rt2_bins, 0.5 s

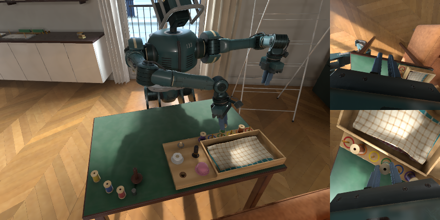R 473 124 81, 19 17 -97, 66 -75 0, 25. L 320 424 184, 1 1 -100, 100 1 1, 16. Base. Camera 1037 -274 666, -78 16 -61, 23 97 -3

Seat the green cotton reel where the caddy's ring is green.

0 128 128 122 128 128 128 204 128 128 128 128 128 128 218 128 128 128
